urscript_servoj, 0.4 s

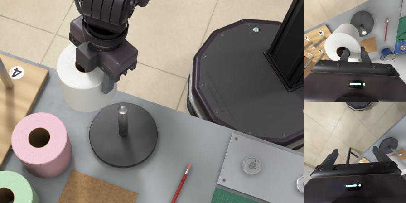R joints 129 20 -113 89 -84 36 153, 504 -93 277, 0 0 -100, 0 100 0, 110. L joints 120 8 -127 54 -77 34 152, 657 153 248, 15 5 -99, -34 94 0, 33. Torso joints 685. Camera 769 536 1020, -21 -36 -91, -90 43 4
servoj([2.2544, 0.3499, -1.9667, 1.5471, -1.4626, 0.6345, 2.6744]) # right
rq_move(0) # right
servoj([2.0938, 0.1475, -2.2194, 0.9451, -1.3429, 0.5951, 2.6546]) # left
rq_move(179) # left
set_torso([0.685])

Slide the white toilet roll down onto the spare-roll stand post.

servoj([2.2533, 0.3488, -1.9687, 1.5437, -1.4626, 0.6347, 2.6715]) # right
servoj([2.1558, 0.4285, -2.1603, 1.2723, -1.3383, 0.4512, 2.6926]) # left
rq_move(188) # left
